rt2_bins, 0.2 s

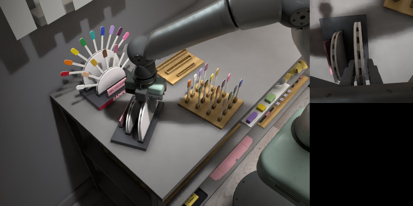R 463 339 101, 0 0 -100, -90 -44 0, 23. Camera 21 716 793, 48 -44 -76, -71 -70 -4

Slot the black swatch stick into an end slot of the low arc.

0 129 127 143 128 128 128 201
